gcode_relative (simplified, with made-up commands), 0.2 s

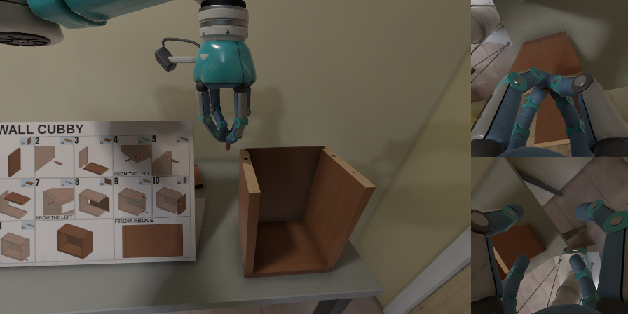R 468 -266 336, 52 24 -82, -74 -35 -58, 70, tips 0 -42 123, 42 0 124, 0 42 123, -42 0 123. L 396 139 271, 0 0 -100, 58 82 1, 1, tips 0 3 121, 6 0 122, 0 -11 122, -7 0 122. Base. Head 21 30. Camera 161 32 376, 81 31 -50, 36 -93 0

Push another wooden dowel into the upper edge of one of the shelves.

T2 G91 G1 X10.5 Y-24.1 Z0.4 A-0.1 B-0.2 C-3.7 S0.0
T2 M100 (ring) 0.0 -1.0 0.0
